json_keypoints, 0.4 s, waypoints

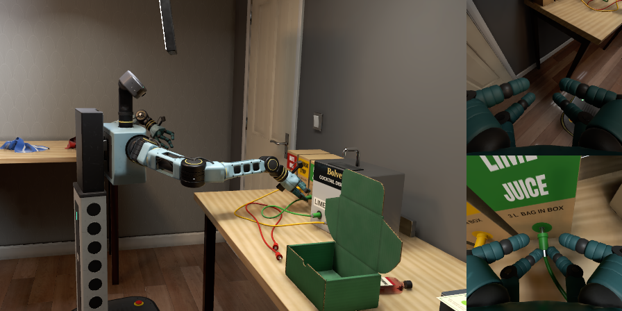R 661 -513 65, 81 -6 -58, -22 -95 -20, 33, tips 19 -25 109, 19 25 109, -19 11 135, -19 -9 129. L 350 282 154, 50 -65 -57, -79 -61 0, 34, tips 19 25 110, 19 -25 109, -19 -21 131, -19 21 131. Base. Camera -412 -1977 546, 44 88 -18, 90 -44 4
{"right": {"points": [564.0, -505.2, 135.0, 667.3, -487.7, 70.8, 655.6, -538.2, 60.0], "thumb": [18.6, -24.6, 109.2], "index": [18.6, 24.6, 109.4], "middle": [-18.6, 11.3, 135.4], "ring": [-18.6, -9.2, 129.5]}, "left": {"points": [290.0, 359.3, 222.8, 329.2, 265.2, 154.1, 371.4, 298.0, 154.1], "thumb": [18.6, 25.0, 109.6], "index": [18.6, -24.8, 109.0], "middle": [-18.6, -21.4, 130.8], "ring": [-18.6, 20.7, 131.0]}, "base": [0.0, 0.0, 0.000]}

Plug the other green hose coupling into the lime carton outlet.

{"right": {"points": [568.1, -504.2, 134.3, 671.9, -486.2, 71.1, 660.4, -536.8, 60.1], "thumb": [18.6, -24.2, 108.9], "index": [18.6, 24.9, 108.7], "middle": [-18.6, 1.9, 132.6], "ring": [-18.6, -5.8, 130.2]}, "left": {"points": [292.0, 360.1, 221.8, 331.2, 265.9, 153.2, 373.3, 298.6, 153.2], "thumb": [18.6, 25.0, 109.7], "index": [18.6, -25.0, 109.1], "middle": [-18.6, -22.1, 130.4], "ring": [-18.6, 21.3, 130.4]}, "base": [0.2, 0.0, 0.001]}
